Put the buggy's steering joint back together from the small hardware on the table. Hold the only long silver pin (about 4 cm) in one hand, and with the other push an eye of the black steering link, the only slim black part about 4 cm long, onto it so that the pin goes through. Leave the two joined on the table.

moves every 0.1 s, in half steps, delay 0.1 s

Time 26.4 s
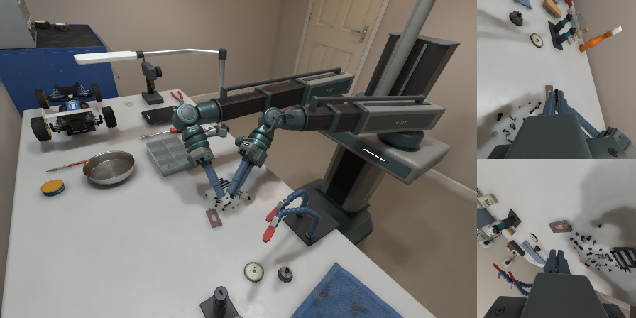C537 R498617359550566444520555581004e487575410 L502612357458558430440425474004e553575407

hold
hold
L502496500500500500520
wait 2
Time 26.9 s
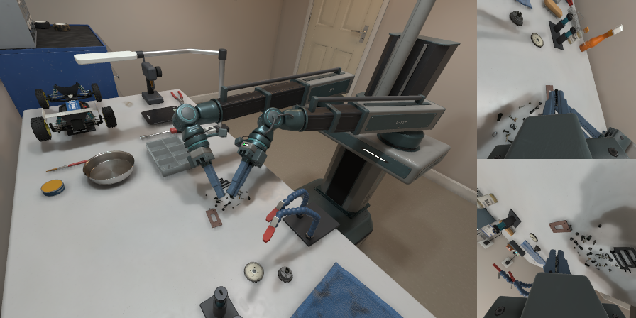C537 R498617359550566444520555581004e487575410 L502612357458558430439425474004e553575407

hold
hold
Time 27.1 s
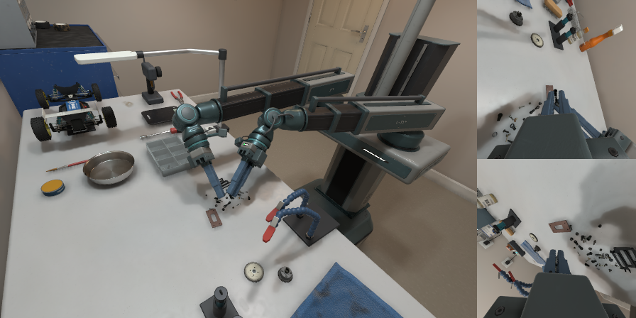C537 R498617359550566444520555581004e487575410 L502612357458558430439425474023e553575407

hold
L502496502500500502500
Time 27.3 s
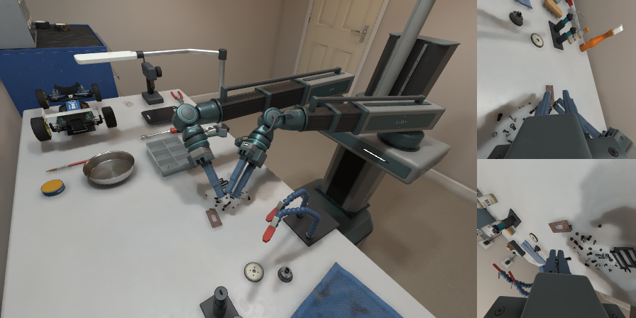C537 R498617359550566444520555581004e487575410 L502612357458558430439425474024e553575407

L503494505
L507490507498500502500
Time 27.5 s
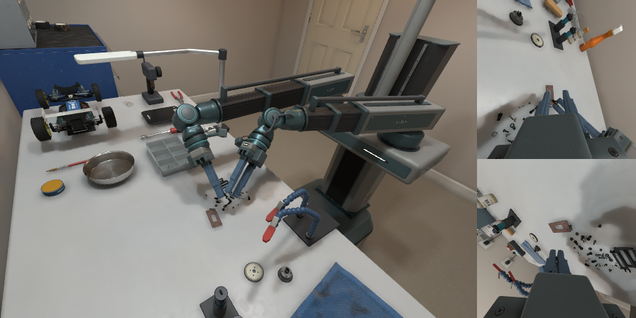C537 R498617359550566444520555581004e487575410 L502612357458558430440424474024e553575407

L511486512495500503500
L512480516493500505500
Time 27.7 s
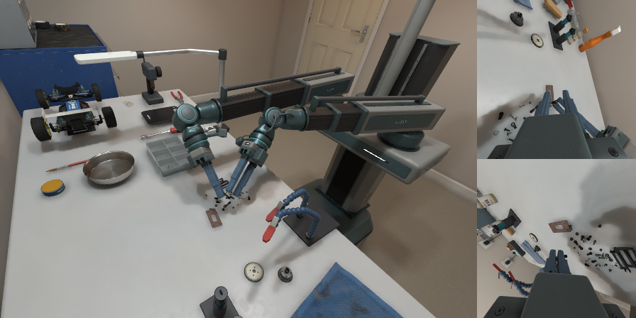C537 R498617359550566444520555581004e487575410 L503611358457556429441423475024e555575409

L516474516490500511500
R504496501 L519472497495500520500
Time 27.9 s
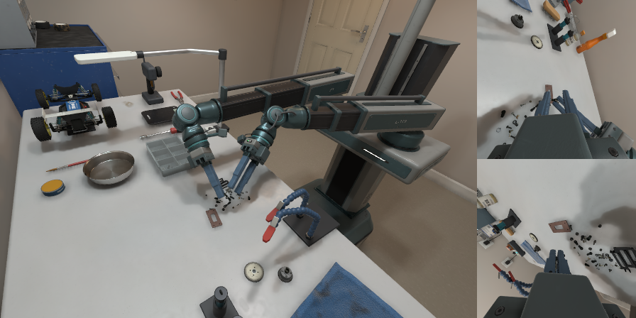C537 R498617359550566444520555581004e487575410 L505608360455553428443421477024e557575411

R510496501500496502500 L521476465508502531500
R518496502497488504500 L520482444519502539500
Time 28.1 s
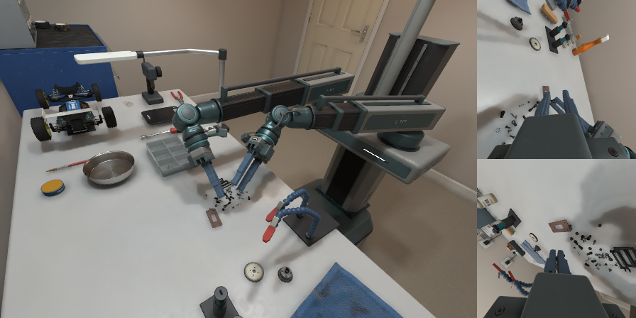C537 R499617359550566444519555581004e487575409 L507606357450549429452416476024e563575408

R526496504493480507500 L514484439525502542500
R534496505490474511500 L501488448529502540500
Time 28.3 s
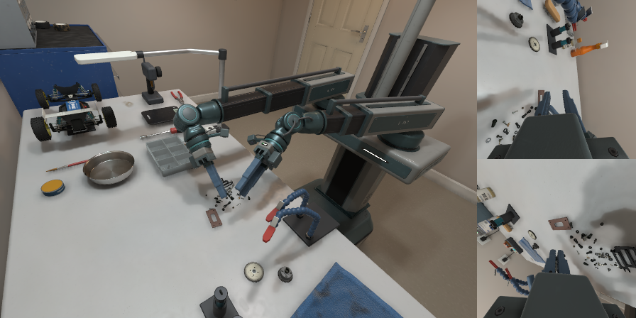C537 R501617359552566446512557581004e488575409 L508605350442547434465412468024e569575400

R540498505488470512500 L483492461533498537500
R542498506488468512500 L466496469536496533500
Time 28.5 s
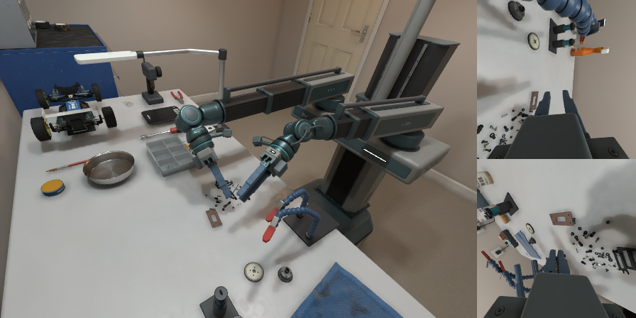C537 R505617360555566449500561579004e490575408 L507604345435546439478412457024e570575394

R541498508488466512500 L452498467538496532500
R541498508486466512500 L441500462540494530500
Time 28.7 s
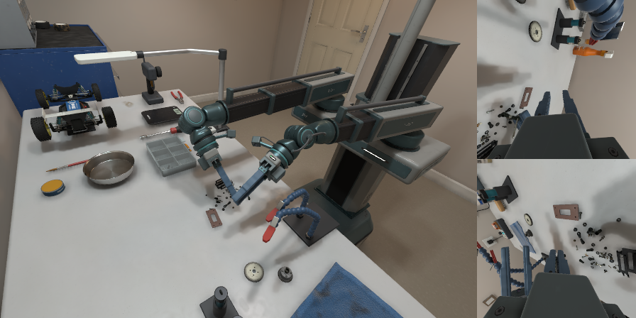C537 R509617361558566453487564575004e492575406 L502604342431546445489417445024e568575388

R541496508484468512500 L431504458543492526500
R540498505484468512500 L426508453541492522500
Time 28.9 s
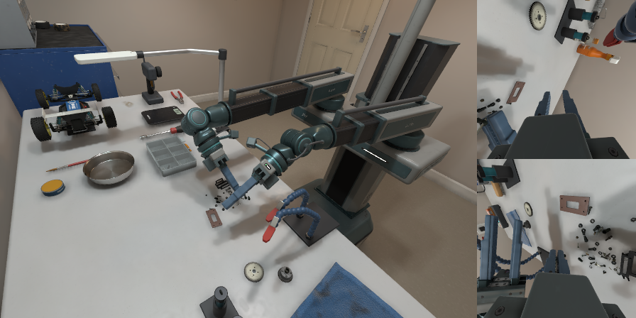C537 R514617361561566456476568569004e495575405 L495605337428547450499427432024e562575381

R540498505484468512500 L422510449540490518500
R537498507484468512500 L426510451539488513500
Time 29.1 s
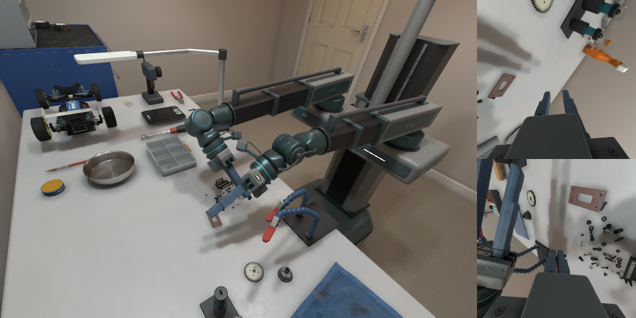C537 R518617362563567460464570561004e497575404 L486607331426549455506438422024e554575372

R537498509482468512500 L433510456533488511500
R537498507482470512500 L448508467523492505500
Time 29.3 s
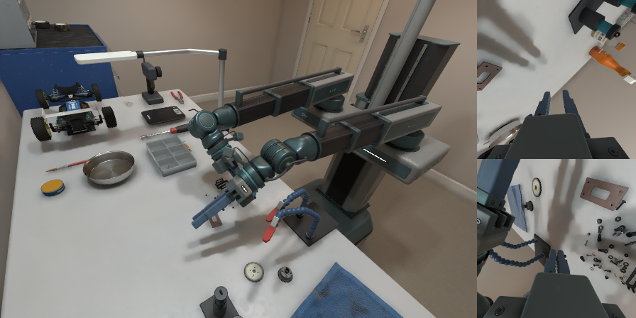C537 R522618363564567463454572552004e500575403 L479608326426552458513449415024e547575366

R535500507482470514500 L465506479516494502500
R533500509482470514500 L481500489508496501500
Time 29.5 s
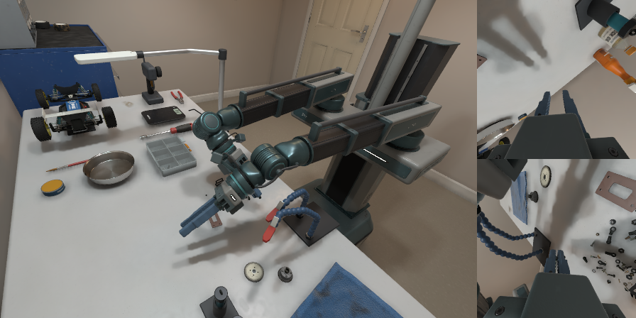C537 R526618363565568466446573541004e503575402 L474609323426554459515455412024e542575362

R533502509482470514500
R533502507480470513500
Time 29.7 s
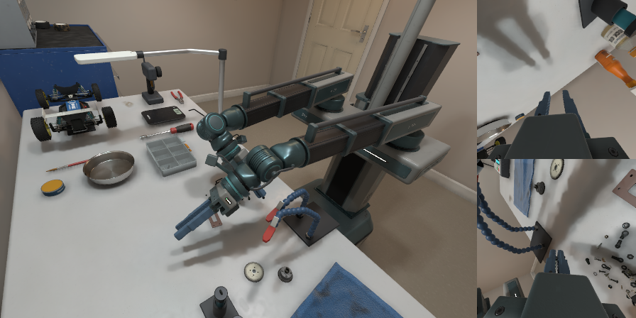C537 R529618364566568468438573530004e506575402 L473609322426554459516456412024e541575361

R531504506480472515500 L502496500500500500500
R521512507483478520500
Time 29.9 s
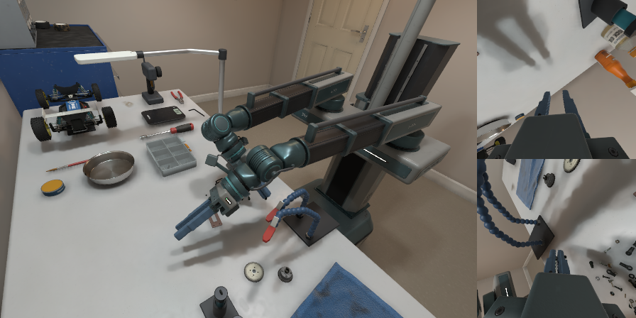C537 R532619365565570470432571517004e509575402 L473609322426554460516456412024e541575361

R507520507487486524500
R491520507491494523500 L502496502
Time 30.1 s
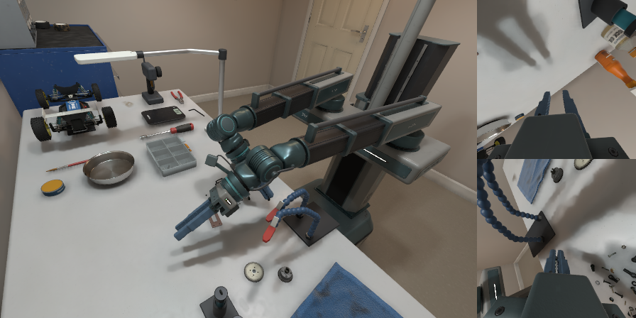C537 R533622366561574470425566509004e513575403 L473609322426554460516456412024e541575361

R477516505495500520500
R471512504496502516500
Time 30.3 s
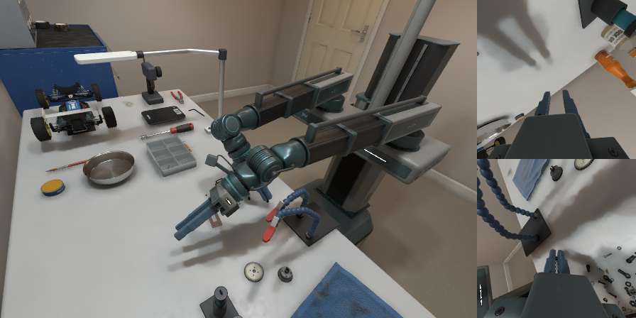C537 R531624366555577468420560507004e514575404 L474609322426554460516456412024e541575361

R469510504496504516500
R473512504493506519500
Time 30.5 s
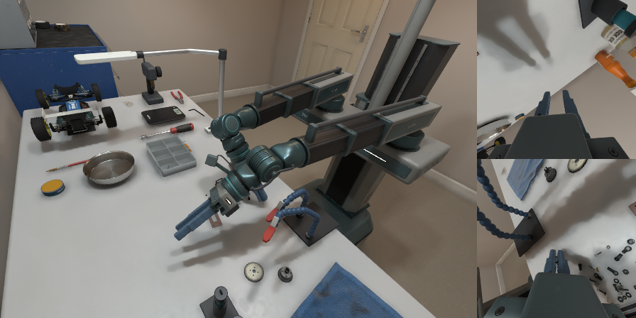C537 R527625366551579466417556507004e513575405 L473609322426554460516456412024e541575361

R475516505492506527500
R481516503489506533500
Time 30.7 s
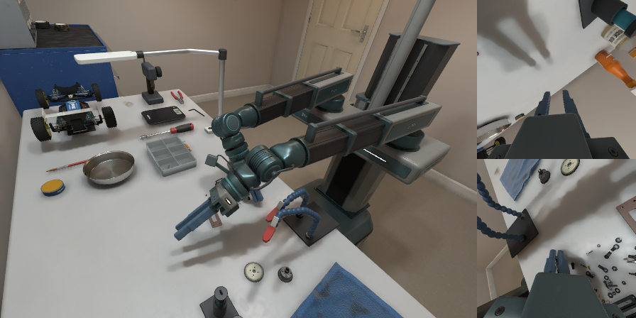C537 R525627367542583463413548507004e516575408 L473609322426554460516456412024e541575361

R490512503487508535500
R498506502487506535500
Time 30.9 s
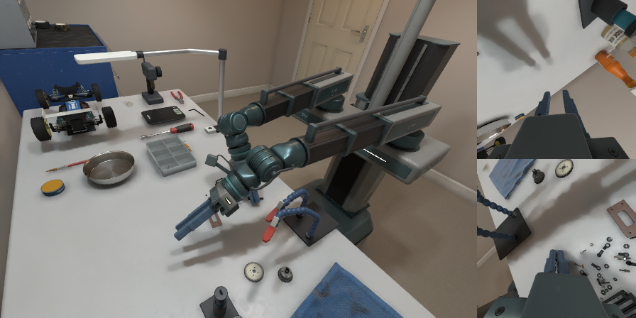C537 R523629367531585458407537508004e521575411 L473609322426554460516456412024e541575361

R500502502489504533500
R500500502492502531500
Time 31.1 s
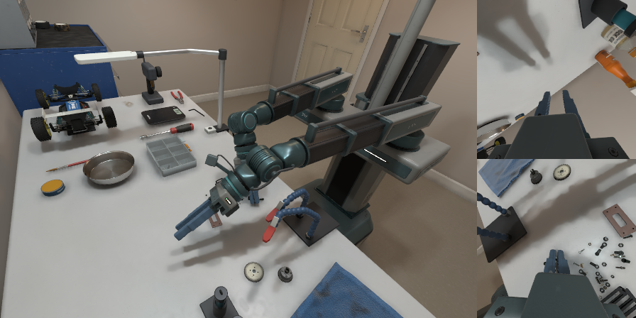C537 R523630367519586454404526508004e528575414 L474609322426554460516456412024e541575361

R500500502494502531500
R500498500498502528500
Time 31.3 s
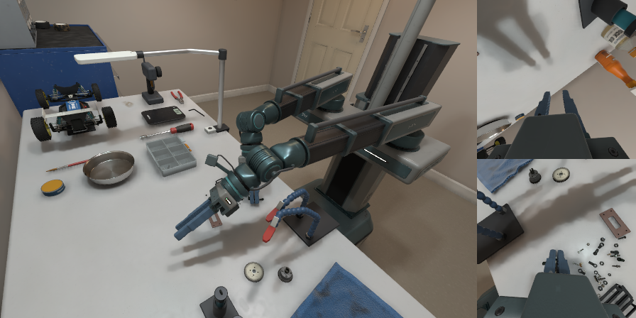C537 R523630367509587451401515508004e534575416 L473609322426554460516456412024e541575361

R502498500499502524500
R502496500500502518500
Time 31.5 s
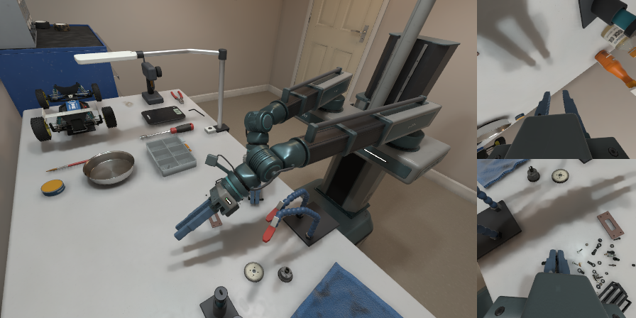C537 R523630367501587451401506509004e538575417 L473609322426554460516456412024e541575361

R500496502500500512500
R500498502501500506500
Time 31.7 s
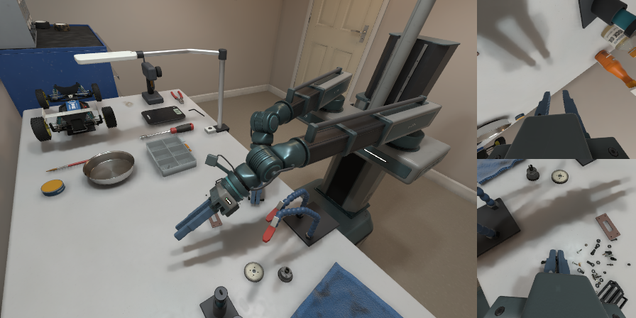C537 R523630367496587451400501509004e541575417 L474609322426554460516456412024e541575361

hold
hold
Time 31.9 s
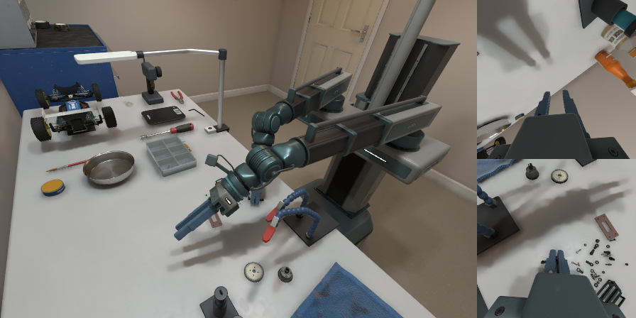C537 R523630367495587451400500509004e541575417 L473609322426554460516456412024e541575361

hold
R502496500500500500510
hold
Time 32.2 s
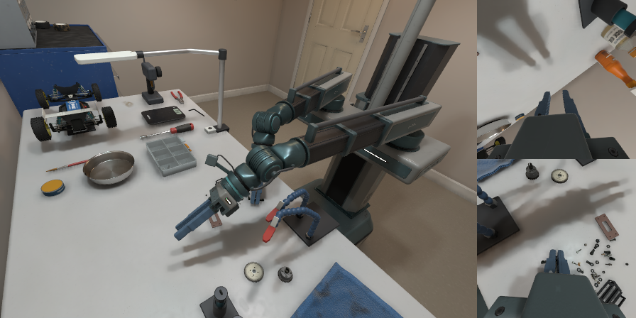C537 R523630367496587451400500509004e541575417 L473609322426554460516456412024e541575361

hold
hold
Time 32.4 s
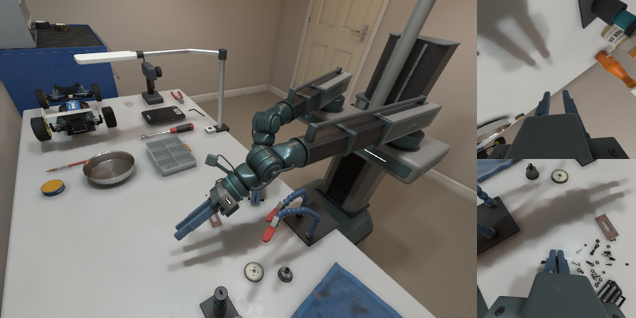C537 R523630367495587451400500509004e541575417 L473609322426554460516456412024e541575361

hold
hold
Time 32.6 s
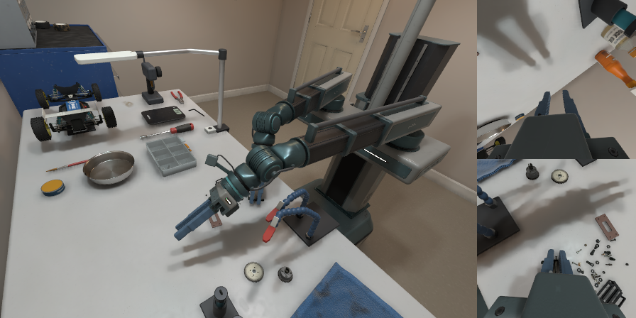C537 R523630367496587451400500509014e541575417 L473609322426554460516456412024e541575361

hold
R500494500498500500500
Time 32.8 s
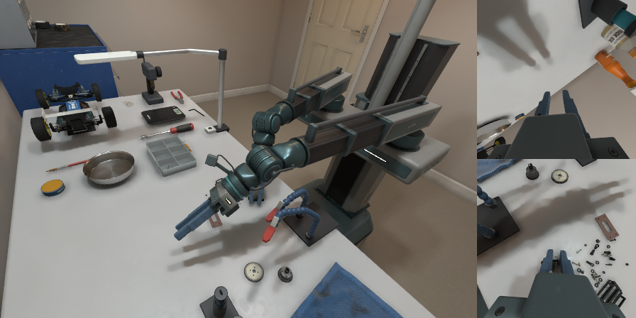C537 R523630367496587451400500509014e541575417 L473609322426554460516456412024e541575361

R500492500496500501500
R500488498494500501500
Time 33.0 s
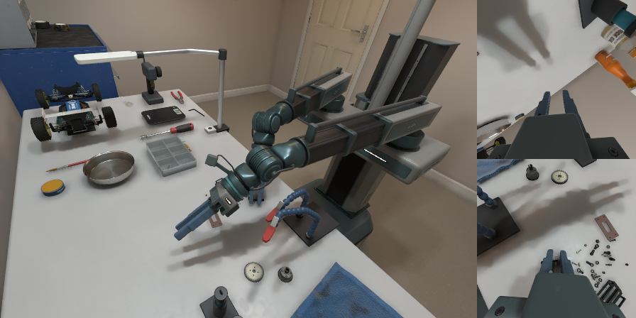C537 R523630367495587450400500509014e541575417 L473609322426554460516456412024e541575361

R501484494488500500500
R501478492484500502500
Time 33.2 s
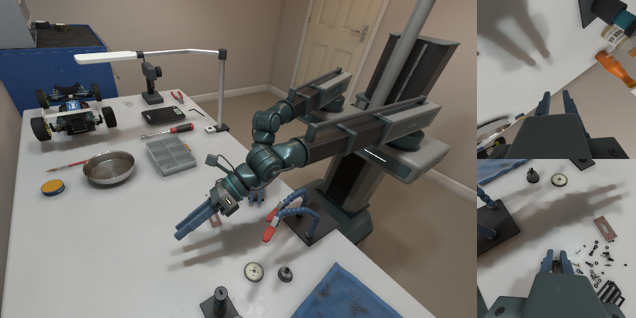C537 R523628366495585447400500509014e542575419 L473609322426554460516456412024e541575361

R501468494477500503506
R500458498471500504500
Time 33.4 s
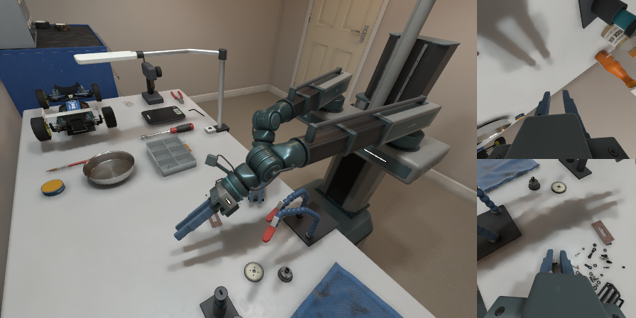C537 R523626365495580440400500509014e542575422 L473609322426554460516456412024e541575361

R507452511467500504513
R518448527467500504500
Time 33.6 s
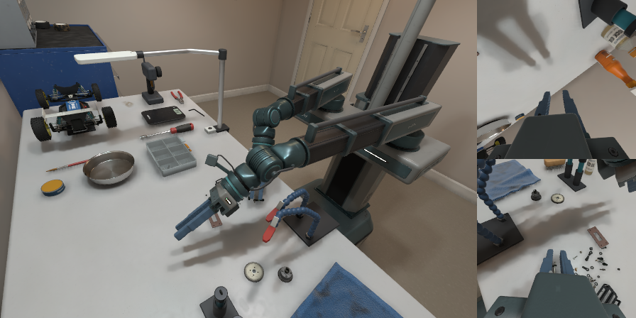C537 R523621366494573431400500509014e544575427 L473609322426554460516456412024e541575361

R528454542473500502516
R535464551482500501500
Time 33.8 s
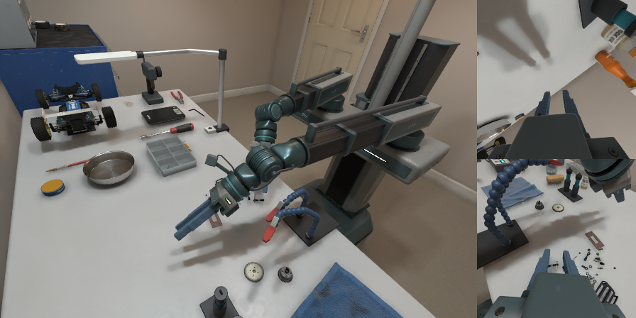C537 R526616370493565424400500509030e548575436 L473609322426554460516456412024e541575361

R532476545488500500500
R524486534494500501500
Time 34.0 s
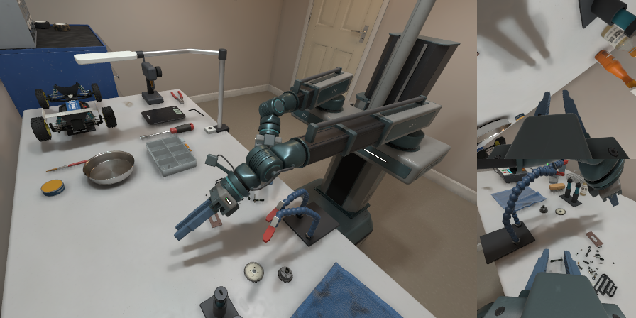C537 R530614375493561421400500509030e551575442 L474609322426554460516456412024e541575361

R514492518
R505496507
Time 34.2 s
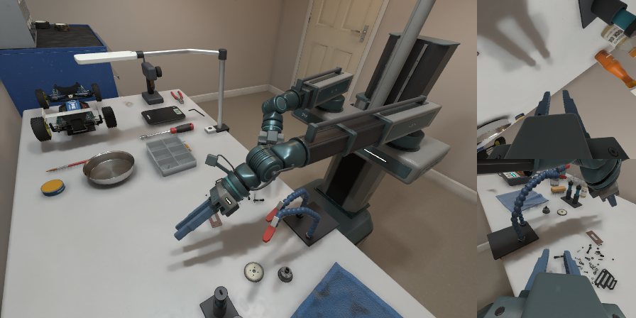C537 R531613377493560420400500509030e553575445 L473609322426554460516456412024e541575361

R502498502500500500500
hold
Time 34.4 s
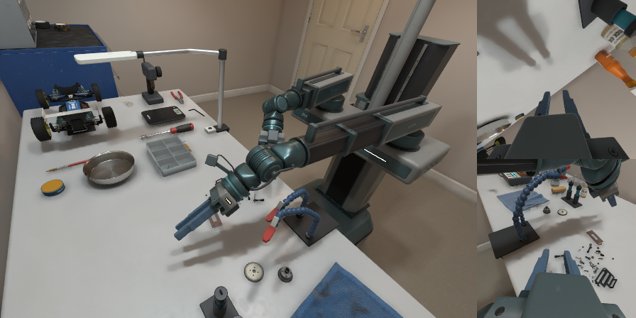C537 R531613378493560420400500509030e553575445 L473609322426554460516456412024e541575361

hold
hold
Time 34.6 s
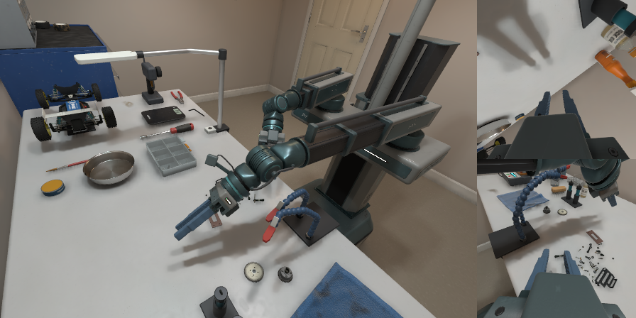C537 R531613378493560421400500509030e553575445 L473609322426554460516456412024e541575361

hold
R500496500
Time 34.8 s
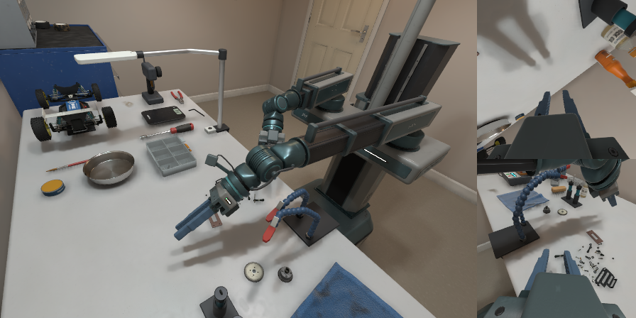C537 R531613378493560421400500509030e553575445 L473609322426554460516456412024e541575361

hold
hold
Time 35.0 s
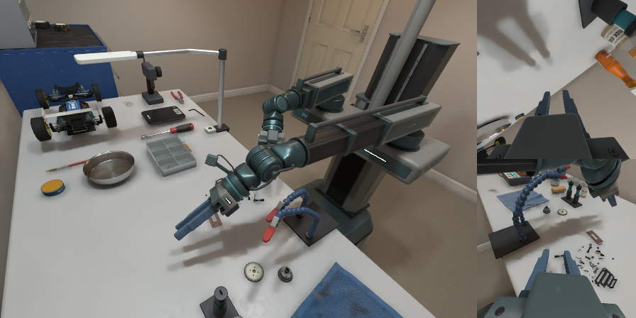C537 R531613377493560420400500509030e553575445 L473609322426554460516456412024e541575361

done
